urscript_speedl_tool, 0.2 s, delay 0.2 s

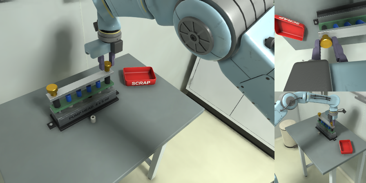R -57 375 519, 0 100 0, -72 0 -69, 28. Camera 527, 6 69 72, 100 -8 0

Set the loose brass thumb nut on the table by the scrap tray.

speedl(in_tool([-0.024, 0.007, 0.000, 0.01, 0.00, -1.81]), a=5)
rq_move(190)
